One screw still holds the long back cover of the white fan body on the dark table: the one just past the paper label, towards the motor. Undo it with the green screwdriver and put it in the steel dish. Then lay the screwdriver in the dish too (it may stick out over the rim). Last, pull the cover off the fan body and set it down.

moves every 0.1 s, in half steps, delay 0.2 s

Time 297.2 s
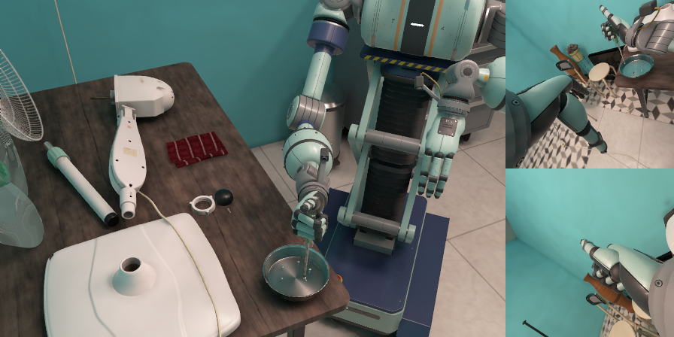C540 R539681420556486418417489445000t568594580i522539560m505537557r488534550e538704555 L596688472500600499538501593096t515512623i521394624m504394625r487393622e689650490

hold
hold
hold
hold
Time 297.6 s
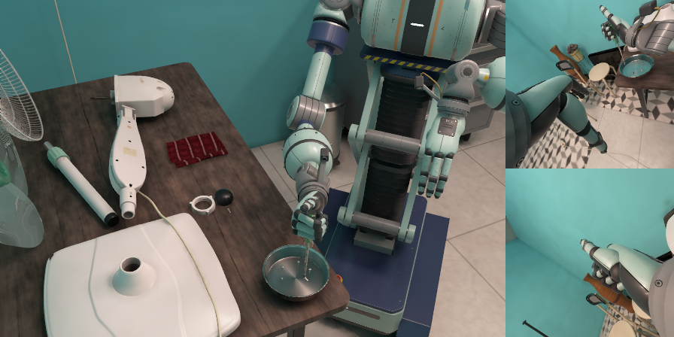C540 R539681420556486418417489445000t568594580i522539560m505537557r488534550e538704555 L596688472500600499538501593096t515512623i521394624m504394625r487393622e689650490

hold
hold
hold
hold
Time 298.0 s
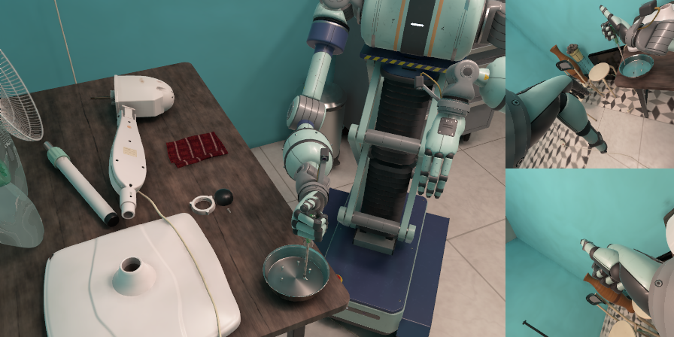C540 R539681420556486418417489445000t568594580i522539560m505537557r488534550e538704555 L596688472500600499538501593096t515512623i521394624m504394625r487393622e689650490

hold
hold
hold
hold
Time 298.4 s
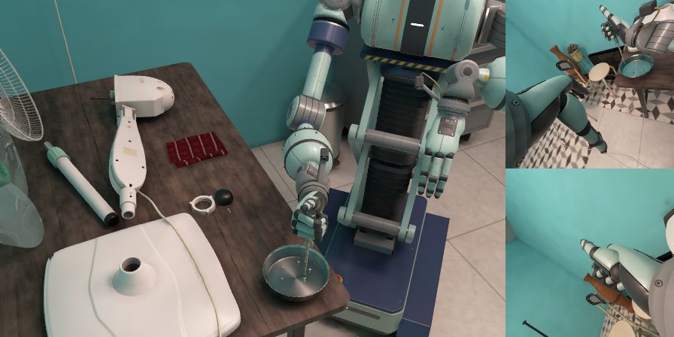C540 R539681420556486418417489445000t568594580i522539560m505537557r488534550e538704555 L596688472500600499538501593096t515512623i521394624m504394625r487393622e689650490

hold
hold
hold
hold
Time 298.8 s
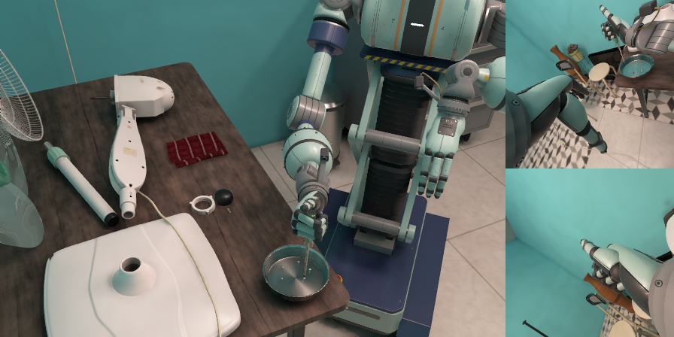C540 R539681420556486418417489445000t568594580i522539560m505537557r488534550e538704555 L596688472500600499538501593096t515512623i521394624m504394625r487393622e689650490

hold
hold
hold
hold
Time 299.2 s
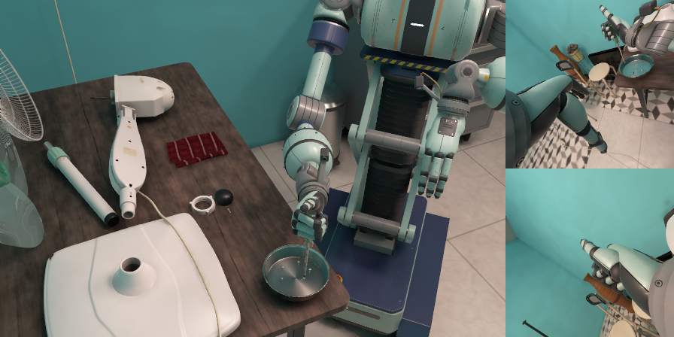C540 R539681420556486418417489445000t568594580i522539560m505537557r488534550e538704555 L596688472500600499538501593096t515512623i521394624m504394625r487393622e689650490

hold
hold
hold
hold
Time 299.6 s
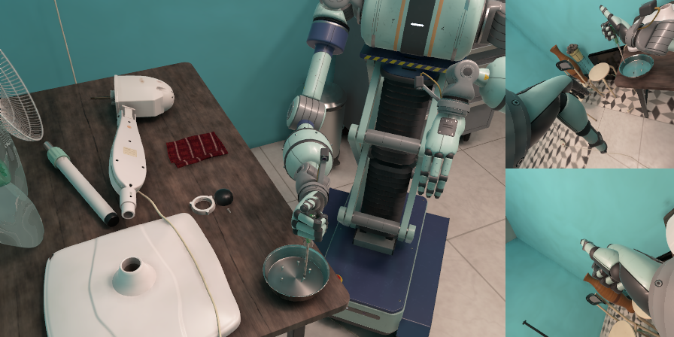C540 R539681420556486418417489445000t568594580i522539560m505537557r488534550e538704555 L596688472500600499538501593096t515512623i521394624m504394625r487393622e689650490

hold
hold
hold
hold
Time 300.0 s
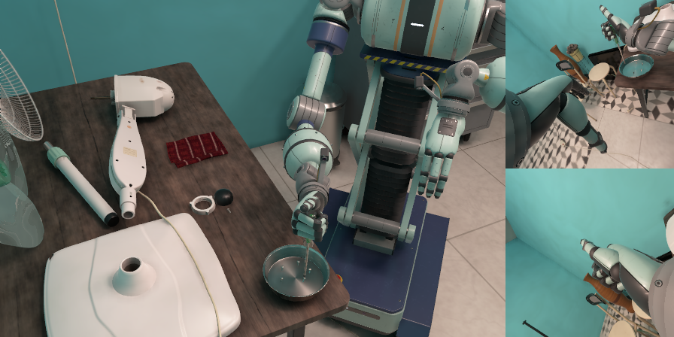C540 R539681420556486418417489445000t568594580i522539560m505537557r488534550e538704555 L596688472500600499538501593096t515512623i521394624m504394625r487393622e689650490

hold
hold
hold
hold
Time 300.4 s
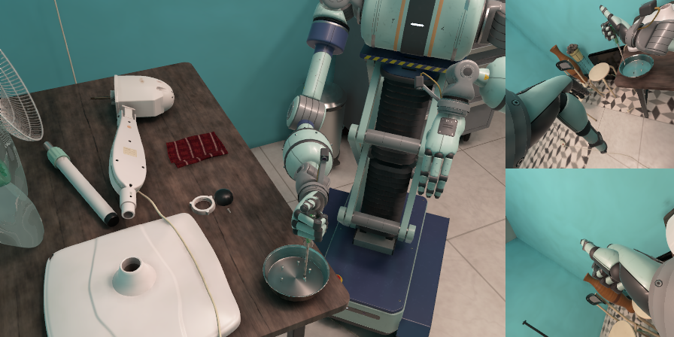C540 R539681420556486418417489445000t568594580i522539560m505537557r488534550e538704555 L596688472500600499538501593096t515512623i521394624m504394625r487393622e689650490

hold
hold
hold
hold
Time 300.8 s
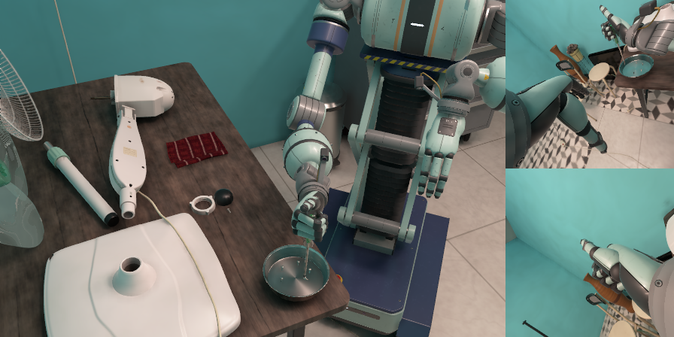C540 R539681420556486418417489445000t568594580i522539560m505537557r488534550e538704555 L596688472500600499538501593096t515512623i521394624m504394625r487393622e689650490

hold
hold
hold
hold
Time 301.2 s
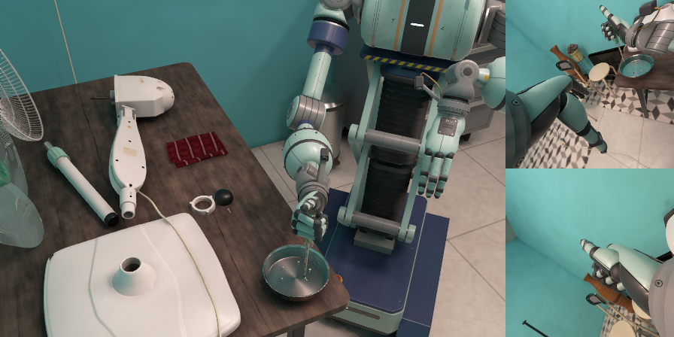C540 R539681420556486418417489445000t568594580i522539560m505537557r488534550e538704555 L596688472500600499538501593096t515512623i521394624m504394625r487393622e689650490

R511508505
R521522506
R525528507
R521526508
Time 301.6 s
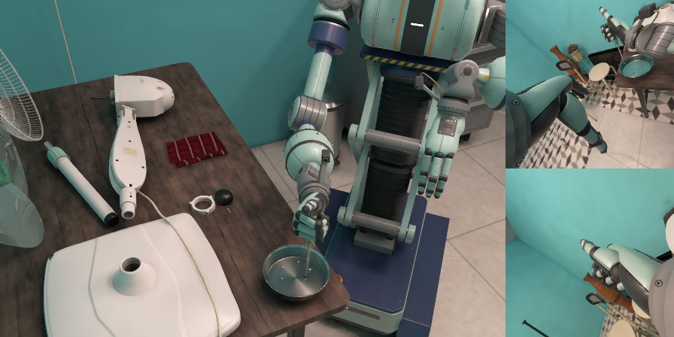C540 R541682420556486418417489445000t568594580i522539560m505537557r488534550e539704555 L596688472500600499538501593096t515512623i521394624m504394625r487393622e689650490

R513520507
R506516508
R500508508500500500500
R498506508
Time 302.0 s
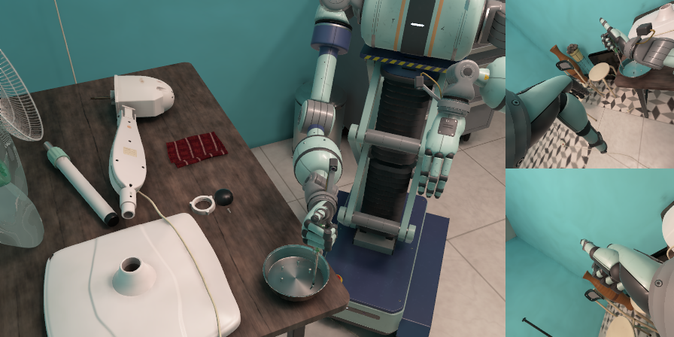C540 R544688421556486418417489445000t568594580i522539560m505537557r488534550e545707556 L596688472500600499538501593096t515512623i521394624m504394625r487393622e689650490

R496504509
R493504513
R492502514
R493502513
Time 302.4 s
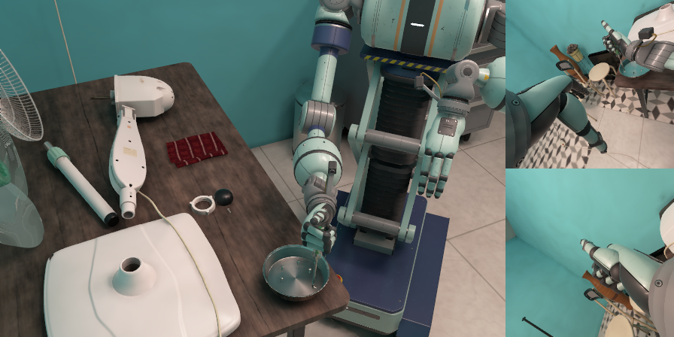C540 R544690421556486418417489445000t568594580i522539560m505537557r488534550e545708557 L596688472500600499538501593096t515512623i521394624m504394625r487393622e689650490

R493504513
R493504513
R493502513
R495500511
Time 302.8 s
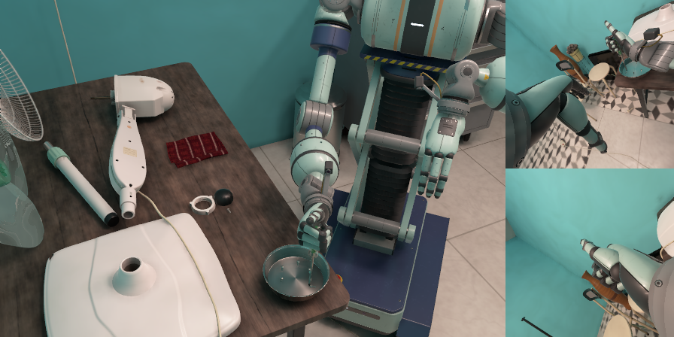C540 R542692423556486418417489445000t568594580i522539560m505537557r488534550e544710558 L596688472500600499538501593096t515512623i521394624m504394625r487393622e689650490

R495500511
R496500509
R496498507
hold
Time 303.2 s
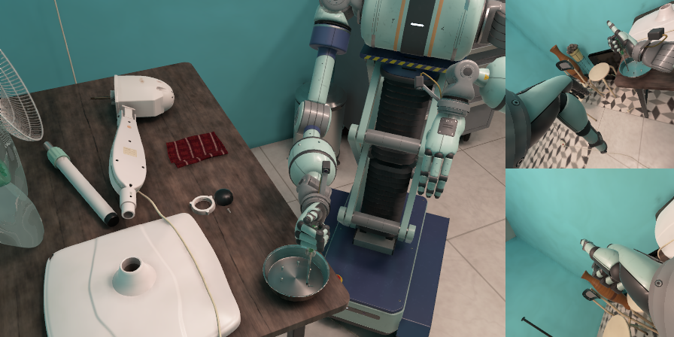C540 R541693425556486418417489445000t568594580i522539560m505537557r488534550e543711560 L596688472500600499538501593096t515512623i521394624m504394625r487393622e689650490

hold
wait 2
Li501500500r500508501
Li502500500m501500500r500538496
Lm502500500r502563471
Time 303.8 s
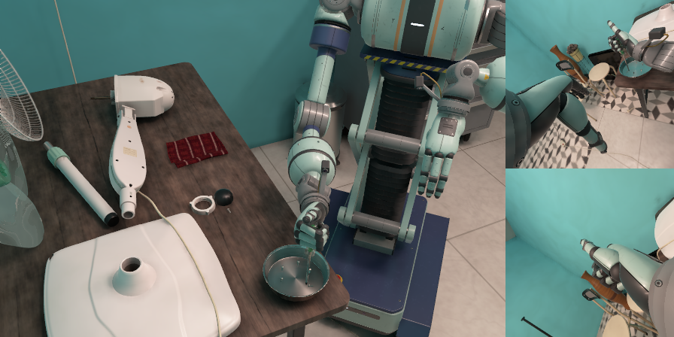C540 R541693425556486418417489445000t568594580i522539560m505537557r488534550e543711560 L596688472500600499538501593096t515512623i521394624m504394625r487393622e689650490

Li502500500r502554450
Lr503529453
Lr501505472
Lr500500491
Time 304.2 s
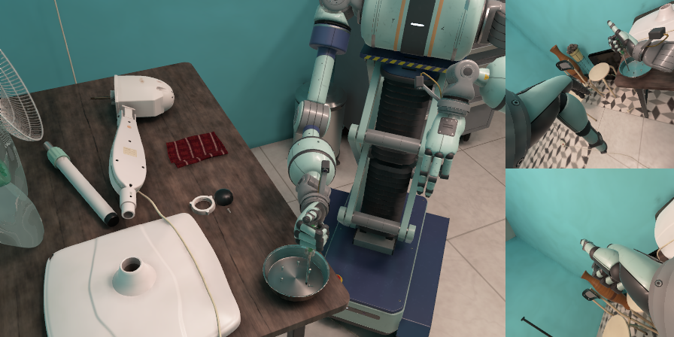C540 R541693425556487418417489445000t568594580i522539560m505537557r488534550e542711560 L596688472500600499538501593096t515512623i523395624m506394625r489459584e689650490

Lr500499495
R498494506 Lt500497501i500506501m500503500r500500498
R498486508 Lt500493501i500510501m500507500
R498472508500500500500 Lt500490501i500512501m500510500
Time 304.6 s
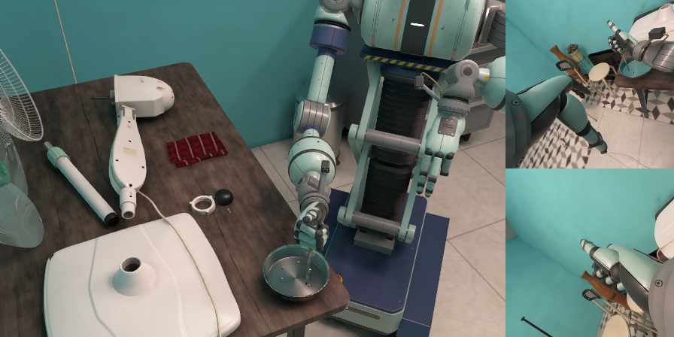C540 R541693425556487418417489445000t568594580i522539560m505537557r488534550e542711560 L596688472500600499538501593096t515512623i524395624m506394625r490460567e689650490

R500454506 Lt500489501i500511500m500511500
R498440508 Lt500490500i500510500m500511500
R497430512 Lt500490500i500511500m500511500
R488434513502500494500 Lt500489500i500511500m500511500
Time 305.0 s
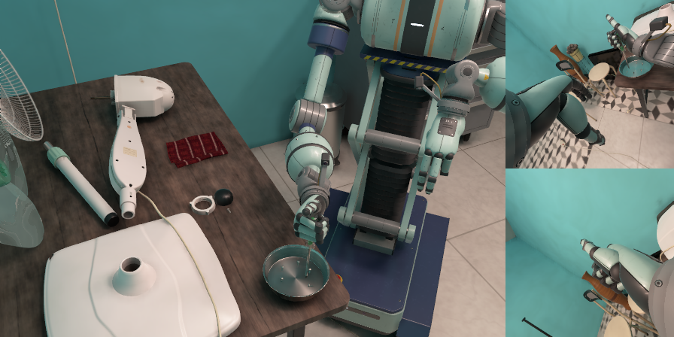C540 R541687426556487418417489445000t568594580i522539560m505537557r488534550e540710561 L596688472500600499538501593078t515501625i524410626m506406625r490460566e689650490

R480452513502504484500 Lt500489500i500511500m500511500
R469466517503506474500 Lt500489500i500511500m500511500
R462472519502508468500 Lt500490500i500505500m500511500
R451474522502510461500e503496495 L493500504t500490500i500505500m501505500
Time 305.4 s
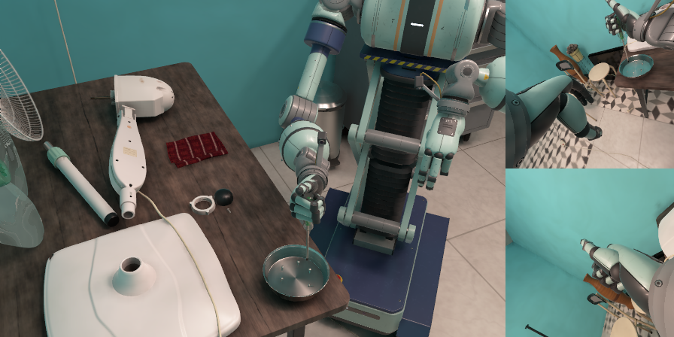C540 R537675428553483417416497446000t568594580i522539560m505537557r488534550e533708561 L596688472500600499538501593052t515488625i524423626m506419625r490460566e689650490

R447482528503510455500e505500497 L478502505500498500500t500497500m501505500
R440492532505512450500e511504499 L460506504500496500500t500497500m500503500
R439502536506514446500e521510499 L447510507500494500500t500497499i500503499m500503499
R440516540505514443500e526514503 L436512506500492500500t501486497i499507498m499507498r500500498
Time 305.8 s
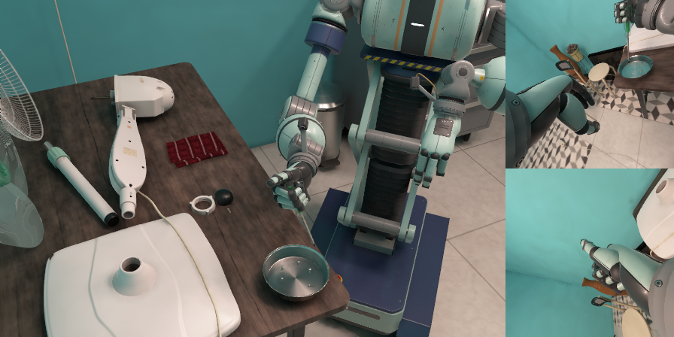C540 R525670433540471413415525453000t568594580i522539560m505537557r488534550e533709563 L593689472500600499537501593035t515479625i524429626m507428625r490460566e687650490

R443530543505514441500e530516504 L430514506500492500500t500499500i500501500m500501500r500499500
R448542548506514439500e533516507 L424512507500492500500t500494499i500502500m500503500r500500499
R456554550506516439500e539518508 L419514508500492500500t499506501i500496501m500497501r500500501
R465564553507516442500e536518512 L417514509499492502500
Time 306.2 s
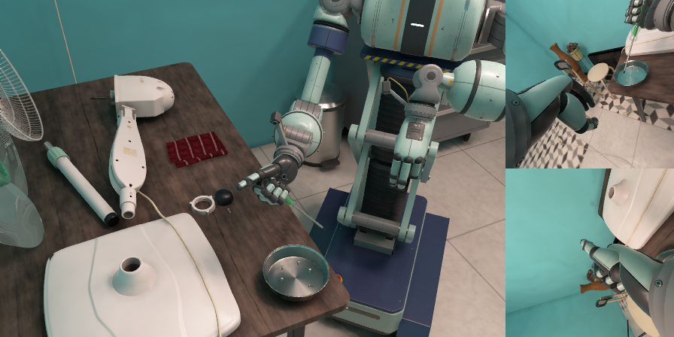C540 R511675441516462409430561462000t568594580i522539560m505537557r488534550e538714566 L579692473500600500532500595024t516472623i523433625m506432624r490460565e672651488

R474572553506514444500e526520517 L415516509499492502500
R482574553504514445500e515518522 L417514507498492501500
R491574551505512450500e510518525 L422514506498492499500
R500570548506512454500e510514523 L428512506500492500500
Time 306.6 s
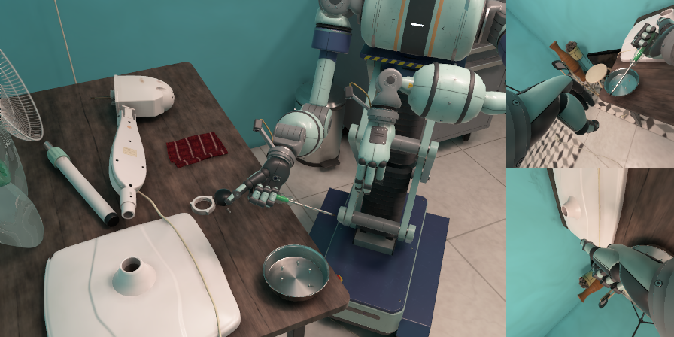C540 R503690452490465407460587472000t568594580i522539560m505537557r488534550e546721572 L560695474500600500525500597030t515476624i523430625m506430625r490460566e652652490

R509566546505510458500 L434512506499492502500
R513556538503508464500 L447510507499494502500
R514546533502508469500e547504496 L457508505499496502500
R510530523501506480500e538498489 L472504503
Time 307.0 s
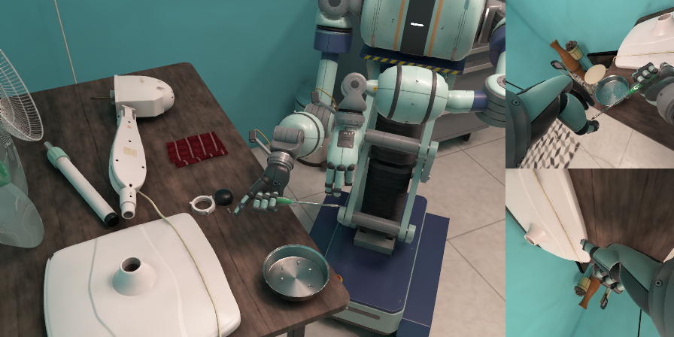C540 R502706462472475407490597477000t568594580i522539560m505537557r488534550e550726580 L544698474500600500520500598031t515476624i523430625m506430625r490460566e635653495

Re514496487 L491500504
R501500502501500498500
hold
hold
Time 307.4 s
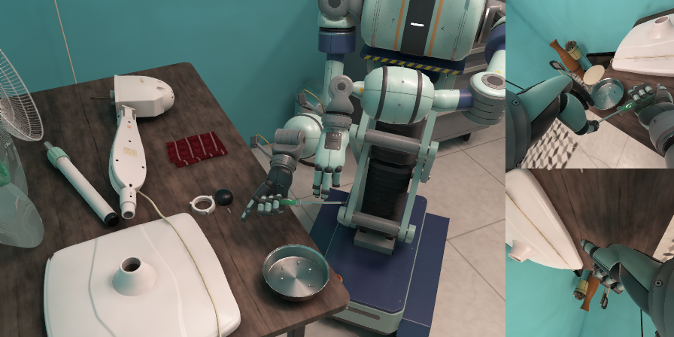C540 R503712465466479408501597478000t568594580i522539560m505537557r488534550e559727581 L539700475500600500518500598031t515476624i523430625m506430625r490460566e628654498

hold
L501516504t500499500i500501500m500501500
L499536504t500495500i500505500m500504500
L501544504
L501540504i500505500m500504500
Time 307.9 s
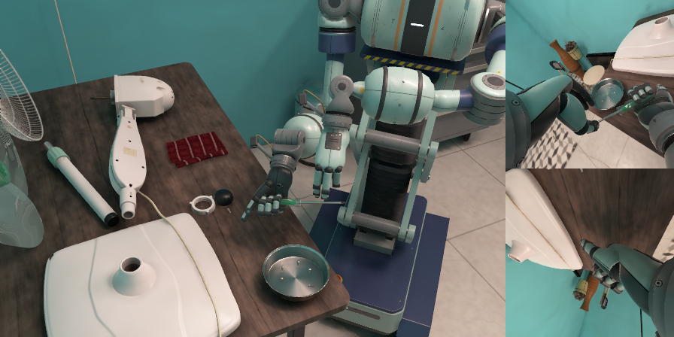C540 R503712465466480408501597478000t568594580i522539560m505537557r488534550e558727581 L539701475499600500518500598031t515476624i523430625m506430625r490460566e628655498

L501530504t501497500i500502500
L503520505t502483495i499509497m500508497r500500498
L503510503t500499500i501500500m500501500r501500500
L501504502t500493498i500504499m500504499r500500499
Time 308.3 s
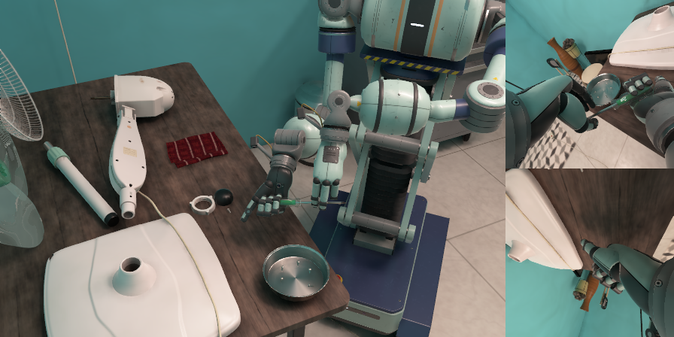C540 R503712465466480408501597478000t568594580i522539560m505537557r488534550e558727581 L539709475500600500519500598021t515471624i523436625m506435625r490460566e628660499

L501500502t499508503i501496502m500497502r500500501
hold
Li500497501
hold
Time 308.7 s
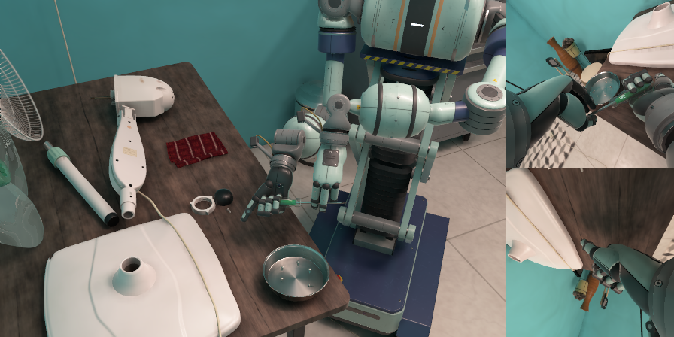C540 R503712465466479408501597478000t568594580i522539560m505537557r488534550e558727581 L539711475499600500518500598010t515464623i523439625m506439624r490460565e628661499

Lt500497500i500503500m500502500
L502498501t500493500i500506500m500505500
hold
Lt500494500i500506500m500505500
L501498502t500494500i500506500m500505500
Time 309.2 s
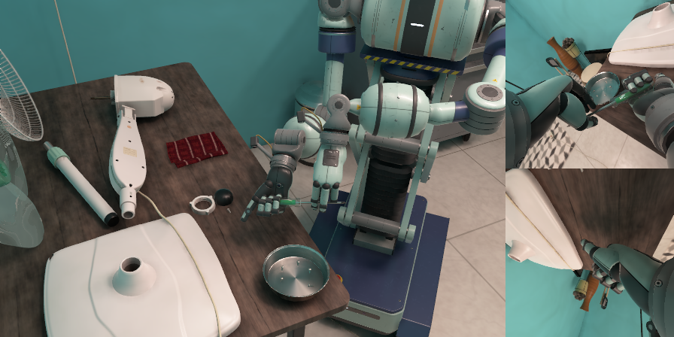C540 R503712465466479408501597478000t568594580i522539560m505537557r488534550e558727581 L539711475500600500518500598013t515467625i524439626m506438625r490460566e628661499

Lt500499500i500506500m500505500
Lt500500499i500505499m500505499
Lt500496499i500503499m500501500
Lt502476492i498510496m500507496r500500499
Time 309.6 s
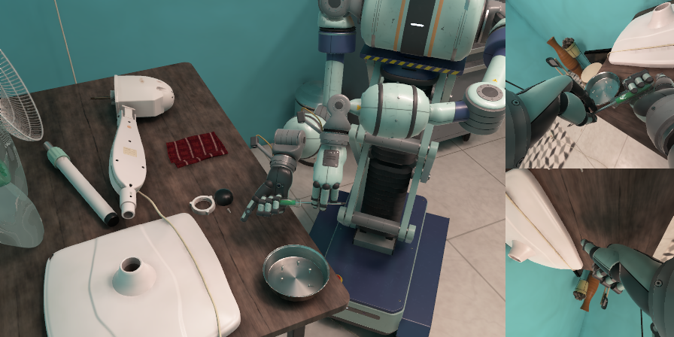C540 R503712465466479408501597478000t568594580i522539560m505537557r488534550e559727581 L539711474499600500518500598003t515463625i524445626m506445626r490460566e628661499

Lt505460480i495517492m499514491r500500497
Lt508451469i493524487m498521486
Ri500503495m500504494r500504495 Lm498520487r500500497
Ri500503503m500504504r500503506 Lr500500497
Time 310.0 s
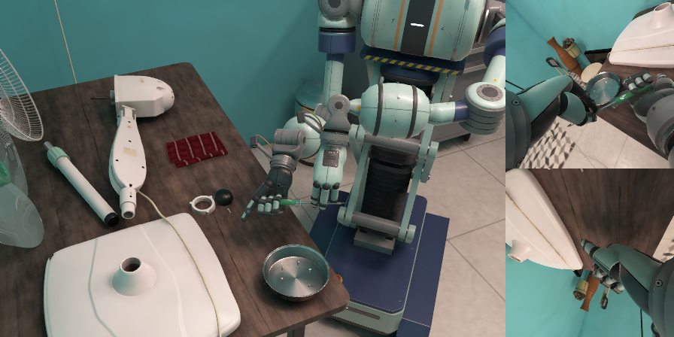C540 R503712465466479408501597478000t568594580i522539560m505537557r488534550e558727581 L539711474499600500518500598000t515461625i526447626m506447625r490460565e628661499

Ri500510520m500511524r500509526
Ri500518529m500522534r500521535 L499494502500500500500t506462475i493526486r500500497
R501502504i500519525m500524529r499524530 Lt505468478i492529483m499511493r500499497
Rt498501500i500515515m500517518r500521520 Lt505470480i493526486m500504498
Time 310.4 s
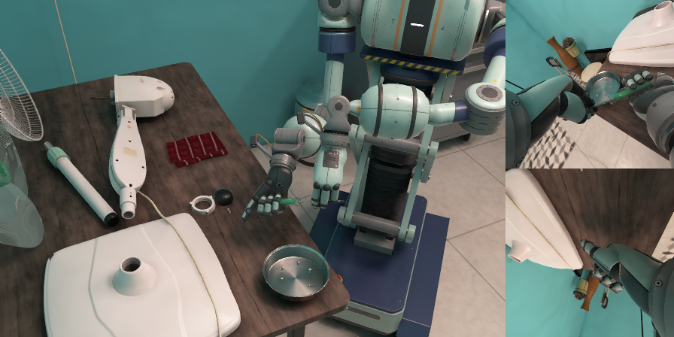C540 R503712465466480408503597478000t567595580i522541566m505539564r488534559e558727581 L539712474500600500518500598000t516449621i524446626m505455620r490460561e628661499

Rt499500500i500508505m500508508r500509508 Lt506466476i492527486m500505498r500499497
Ri500502501r500502503 Lr500499498
Li492527485
Lm500505497r500499499
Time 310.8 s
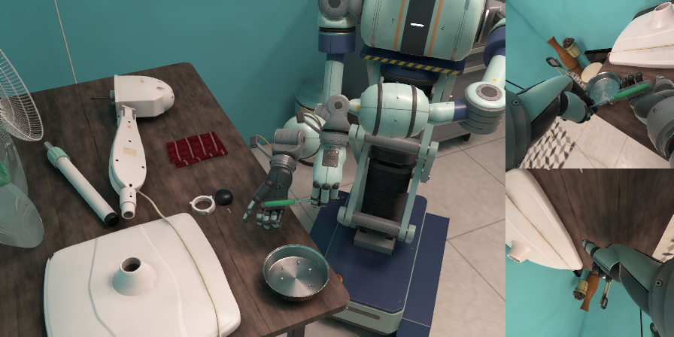C540 R503712465466480408502597478000t564596580i522561592m505562596r488560592e558728581 L539711474500600500518500598000t515448621i524447626m505458618r490459558e628661499

Lr500499499
Lt506466476
hold
Ri500498496m500497496r500497496 L503500505
Ri500494490m500493489r500493489 L503506503
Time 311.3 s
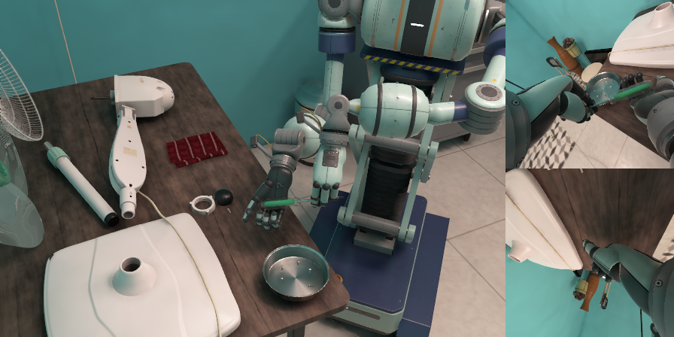C540 R503712465466480408501597478000t564596580i522561592m505563597r488559592e558728581 L539711474500600500518500598000t516448621i525448626m505458618r490457556e628661499

Ri500494490m500493489r500494489 L502510501m500504498
Ri500494490m500493489r500494489 L501512498e492504506
Ri500494489m500493488r500494488 L500514500t506469478i492524487m499508495
Ri500494489m500494488r500494488 L502514501
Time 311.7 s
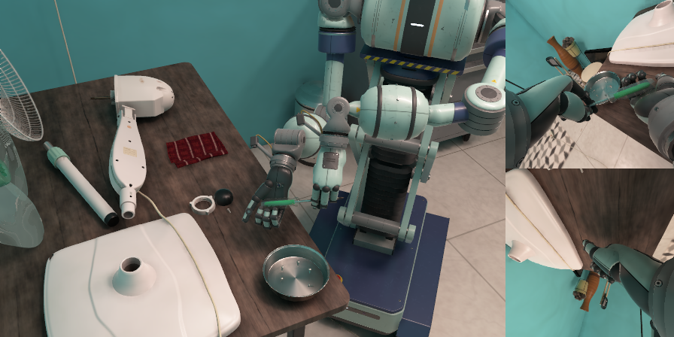C540 R503712465466480408501597478000t564596580i522555582m505556586r488552581e558728581 L539713474500600500518500598000t515446620i524450625m505458618r490457556e628661499

Ri500497493m500496492r500497493 L502514501
Ri500500499m500500499r500500499
Ri500500499m500500499r500500499
Ri500500498m500500497r500500498
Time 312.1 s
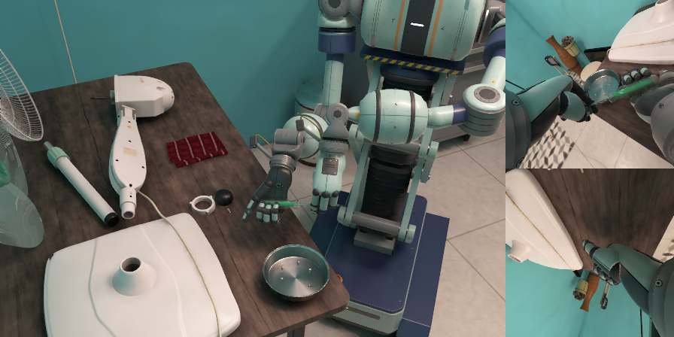C540 R503712465466480408501597478000t564595580i522549572m505549573r488546570e558727581 L539716473500600500518500598000t515445620i524450625m505459618r490457556e628662499

Ri500500496r500500497 L501498504
Ri500500495m500500495r500500496
Rm500500495r500500496
Ri500500495m500500494r500500495
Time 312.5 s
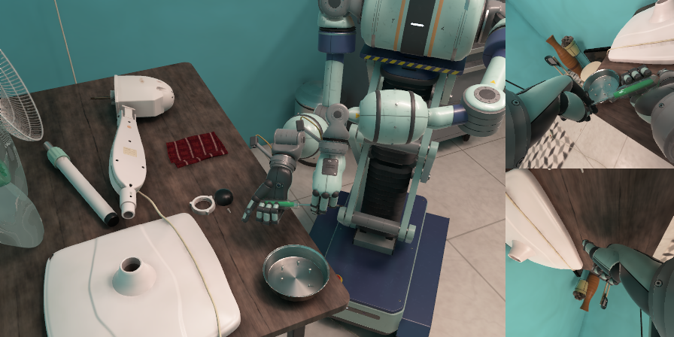C540 R503712465466479408501597478000t564595580i522549571m505549571r488547570e558727581 L539716473500600500518500598000t515445620i524450625m505459618r490457556e628662499

Ri501500495m500500494r500500495
Ri501500495r500500495 Lt507469478
Ri500500495m500500494r500500495
Ri500500495 Lt505476484i494517491m499505497
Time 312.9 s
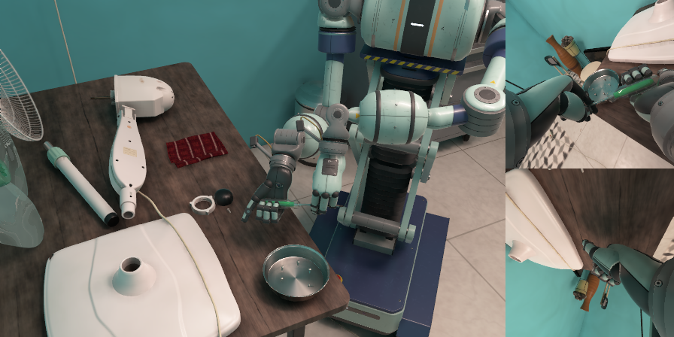C540 R503712465466480408501597478000t565595580i522547568m505548568r488545567e558727581 L539716473500600500518500598000t515445620i524451625m505459618r490457556e628662499

Ri500500495m500501494r500500495 Lt502491496i498506498m500502499
Ri500500494m500501494 Lt500501500i499500500m500499500
Rm500501494r500500495 Li499500500
Rm500501494 Lt500500499i499500499
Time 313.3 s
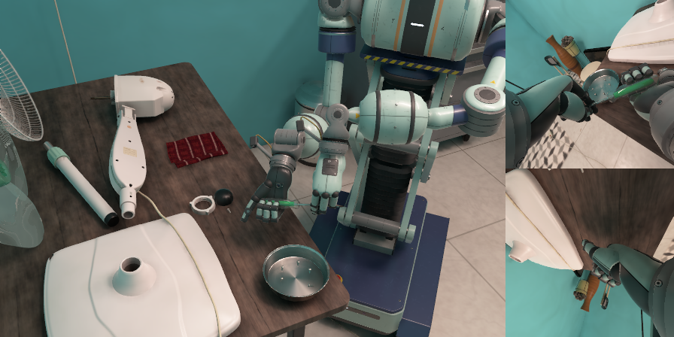C540 R503712465465480408501597478000t565595580i522545567m505546567r488544566e558727581 L539716473500600500518500598000t515446620i525449625m505459618r490457556e628663499

Rt499501500i501501494m500501494r500500495 Lt500500499m500498500
Rm500501494 Lt500502500i500499499m500496501
Rm500501494r500501495 Lt501511502i501494500m500489504r500501503
Ri500501494m500502493r500501495 Lt501522503i501491500m500482506r500501505
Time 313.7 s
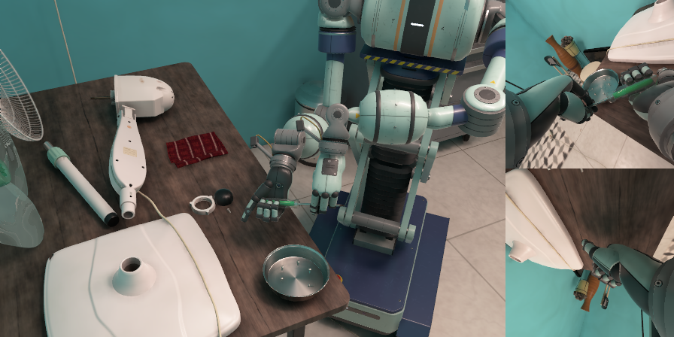C540 R503712465465480408501597478000t567594580i522544565m505545566r488542564e559727581 L539716474500600500518500598000t515447620i525447625m505459617r490457556e628663499

Rm500502493 Lt501531504i500487501m500477508r500501506
Rr500501495 Lt499528503i500488500m500478506r500501506
Ri500502494m500502493 Li499488501m500483503r500501505
Rr500501495 Lt500506501i499491500r500501504
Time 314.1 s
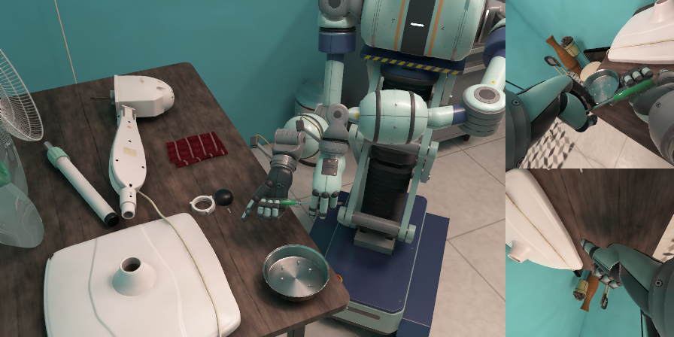C540 R503712465466480408501597478000t568594580i522543564m505544564r488541562e559727581 L539716473500600500518500598017t516470623i525436626m505439624r490458561e628662499

Ri501502494 Lt500502501
Rr500501495 Lm501498500
Ri501502494m500502493 Lt499500501i499500500
Rr500501495
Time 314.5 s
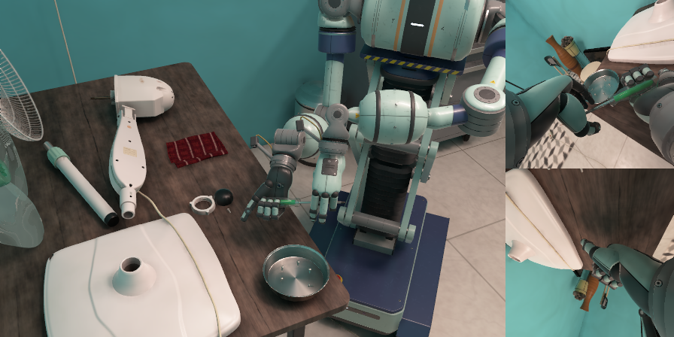C540 R503712465466479408501597478000t568594579i522542564m505543564r488540561e558727581 L539716473500600500518500598040t516481624i524426626m505426626r490460566e628662499

L501496502
Ri500502494r500502495 L499492504
Rm501503493r500502495 L483492510
L467496514
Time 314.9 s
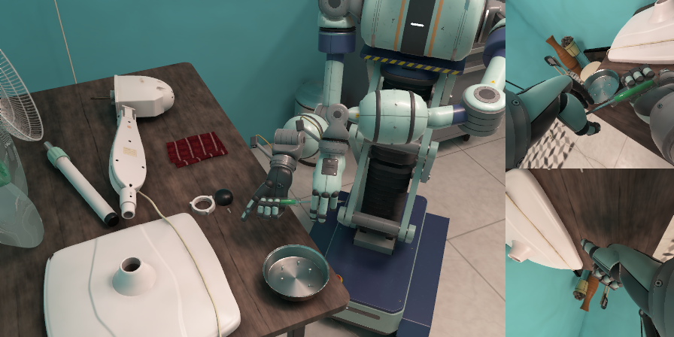C540 R503712465466479408501597478000t568594579i522542563m505542563r488539560e558727581 L539716473500600500518500598040t515481625i524426626m506426626r490460566e628662499

Ri501502494r500502495 L458494518
Rm500503493 L459492516
Rr500502495 L461490517
Ri500502494 L465490516
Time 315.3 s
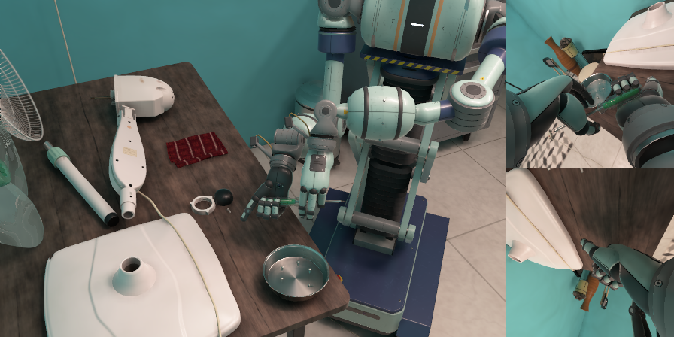C540 R503712465466480408501597478000t568594579i522541563m505542563r488539560e558727581 L531715476500600500518500598040t515481625i524426626m506426626r490460566e621662503

Rr500502494 L478494513
hold
L501498502
hold
